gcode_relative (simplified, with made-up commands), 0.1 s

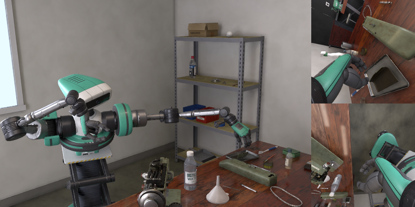R 521 20 309, 18 89 -43, -23 -39 -89, 30, tips 15 24 124, 24 69 125, 6 69 125, -10 40 66, -22 39 60. L 408 855 95, -15 37 -92, -96 -26 5, 24, tips 15 -27 124, 24 -66 125, 6 -66 125, -10 -40 66, -22 -39 59. Camera 1961 -246 794, -92 33 -23, 34 94 -2

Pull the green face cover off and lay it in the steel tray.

T1 G91 G1 X0.0 Y0.0 Z0.0 A0.0 B0.0 C0.0 S30.3
T2 G91 G1 X1.6 Y-3.4 Z16.2 A0.0 B0.0 C0.0 S23.7
